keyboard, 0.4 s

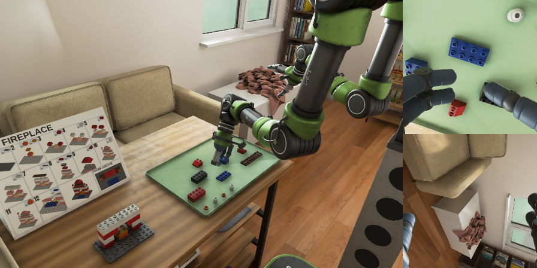R 383 482 1390, -45 50 74, -34 -86 38, 126, tips 0 -75 146, 12 74 147, -12 74 147. L 106 670 959, 1 99 14, -49 13 -86, 29, tips 0 23 129, 12 -22 130, -12 -23 131. Base. Camera 751, 2 50 87, 100 -4 0

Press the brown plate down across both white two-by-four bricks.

L> d53 f9 w50 k4 e38 j2
